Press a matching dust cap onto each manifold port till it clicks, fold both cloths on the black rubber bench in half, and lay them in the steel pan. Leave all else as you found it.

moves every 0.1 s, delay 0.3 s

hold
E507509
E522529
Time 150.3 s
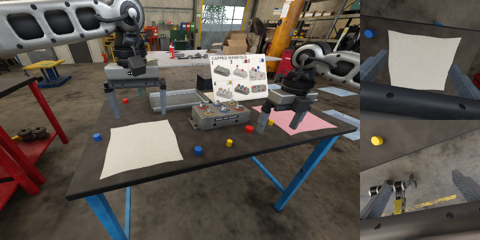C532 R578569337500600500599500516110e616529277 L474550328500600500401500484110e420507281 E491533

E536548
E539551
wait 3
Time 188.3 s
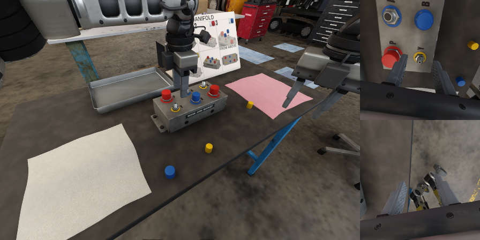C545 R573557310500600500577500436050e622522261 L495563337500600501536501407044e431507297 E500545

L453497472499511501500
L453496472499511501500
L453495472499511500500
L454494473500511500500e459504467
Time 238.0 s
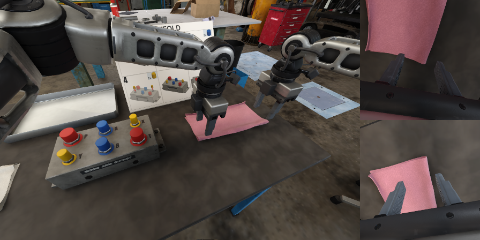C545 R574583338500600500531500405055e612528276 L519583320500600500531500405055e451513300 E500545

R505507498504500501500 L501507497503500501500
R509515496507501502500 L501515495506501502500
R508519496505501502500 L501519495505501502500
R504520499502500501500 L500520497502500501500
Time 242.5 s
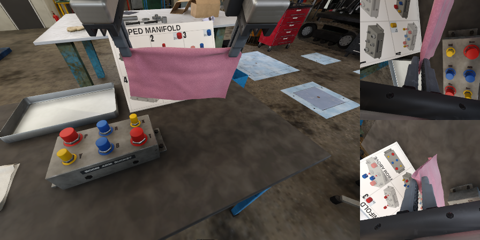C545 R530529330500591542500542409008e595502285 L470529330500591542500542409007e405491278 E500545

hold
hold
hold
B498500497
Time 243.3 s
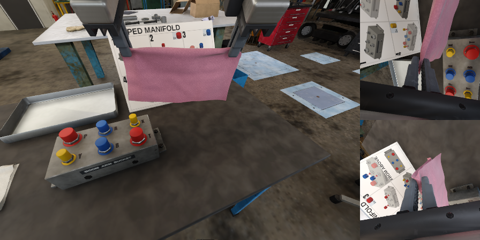C545 R530529330500591542500542409008e595502285 L470529330500591542500542409007e405491277 E500545

L501499499 B457502440
B452503433
B449504427
L500500500 B447504424
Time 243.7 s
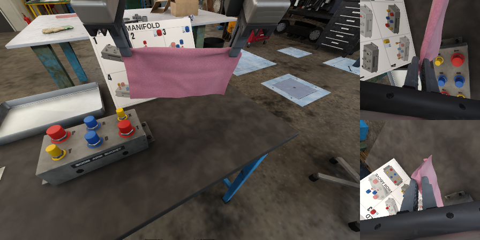C545 R531529330500591542500542409008e594502289 L470529330500591542500542409007e404491278 E500545

B447504424
L500500500 B448503427
R500500500 B451503431
B456503438
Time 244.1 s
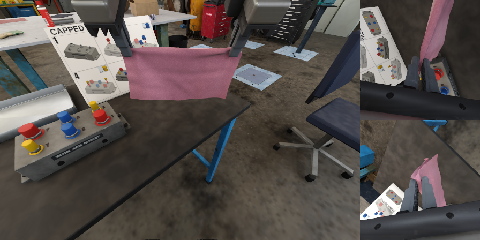C545 R530529330500591543500543409008e595502284 L471529330500591542500542409007e406491278 E500545

B463502446
B471501457
L499501501 B479501470
R499500501 B488500484
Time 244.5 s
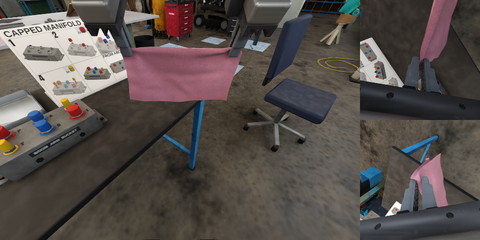C544 R531529330500590543500543410008e595502285 L471529330500591542500542409007e406491278 E500545

R497500501e499496499 L497501501 B494500496
B490500504
B478500510
L500498497 B465499515
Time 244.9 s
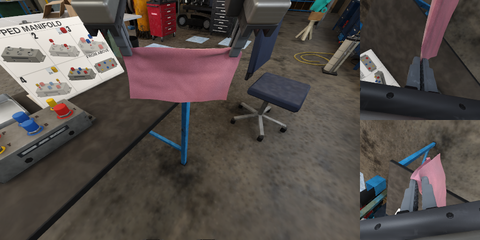C544 R530529330500590543500543410008e595502285 L470529330500591542500542409003e405491278 E500545

B453499519
B445499522
L499500499 B439499525
B436498526
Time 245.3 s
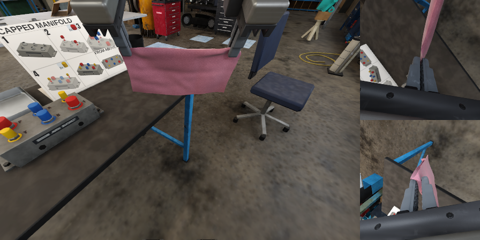C545 R530529330500591542500542409008e595501284 L470529330500591542500542409003e405491277 E500545

R500500500 B435498527
B437499526
B442499524
B450499521
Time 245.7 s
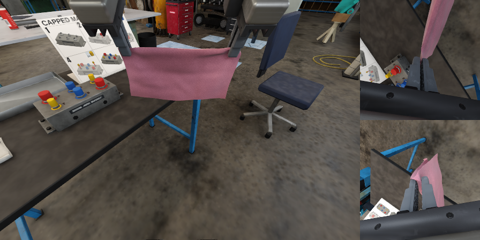C545 R530529330500591542500542409008e596501287 L470529330500591542500542409003e406491282 E500545

B459499518
R501501501 B470499513
L501501501 B482500508
B495500504
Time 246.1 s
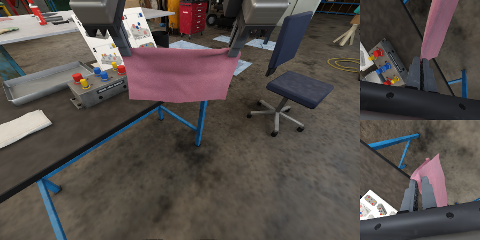C544 R530529330500590543500543410008e595501286 L470529330500591542500542409003e406491281 E500545

B506500507
B516500516
B526501528
L498500501 B535502539
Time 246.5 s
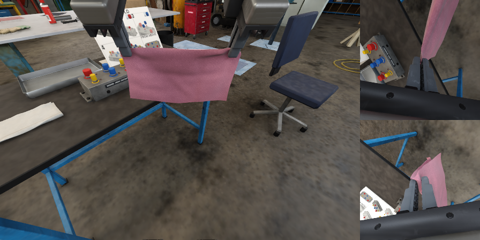C544 R530529330500590543500543410008e595502284 L470529330500591542500542409003e405491278 E500545

R499501502 B544502549
B551502557
R499500501 L499501501 B557503564
R499500501 B562504569
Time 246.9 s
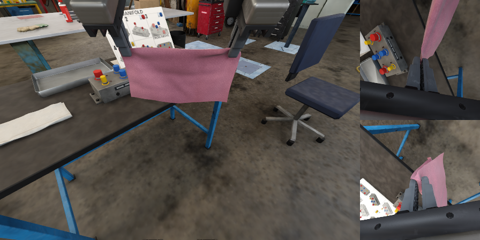C545 R530529330500590543500543410008e595502284 L470529330500591542500542409003e405491278 E500545

B566505574
B569505576
B569505577
B568505576
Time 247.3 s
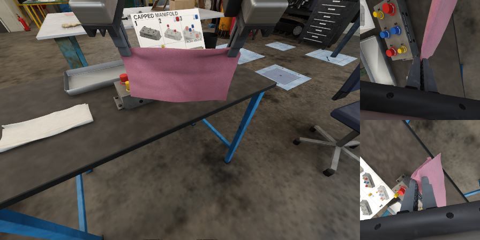C545 R530529330500591542500542409008e596501278 L470529330500591542500542409003e406491276 E500545

B566505574
B563504570
B558503564
B552503557
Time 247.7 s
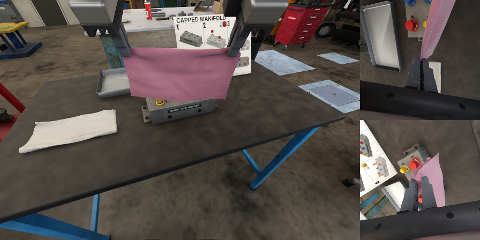C545 R530529330500591542500542409008e595501284 L470529330500591542500542409003e405491277 E500545

B544502549
L500499499 B536501540
B527501530
B517501520
